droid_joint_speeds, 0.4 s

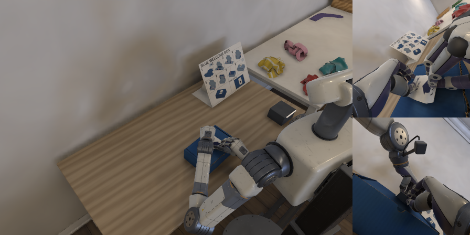R joints 40 17 -111 106 -68 -85 100, 408 92 107, 83 30 -47, 41 22 88, 0, tips 15 40 124, 21 51 125, 4 49 125, -12 45 121, -27 49 109. L joints 2 36 -25 120 36 -37 -3, 490 111 98, 37 -29 -88, -69 55 -47, 10, tips 13 -37 123, 21 -62 126, 4 -63 125, -12 -63 122, -27 -65 109. Torso joints 729. Base. Camera -219 686 1169, 62 -32 -72, -45 -89 1

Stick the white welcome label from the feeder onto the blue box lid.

[0.00, 0.00, 0.01, 0.00, 0.01, 0.01, 0.00, 1.00, 0.000, 0.000, 0.000, 0.000, 0.000, 0.000, 0.000, 0.000, 0.000, 0.000, 0.000, 0.000, 0.000, 0.000, 0.000, -0.15, -0.02, 0.03, 0.13, -0.12, -0.01, 0.04, 0.79, 0.003, 0.011, 0.002, 0.000, 0.000, 0.000, 0.000, 0.000, 0.000, 0.000, 0.000, 0.000, 0.000, 0.000, 0.000, 0.000, 0.000, 0.000, 0.000]
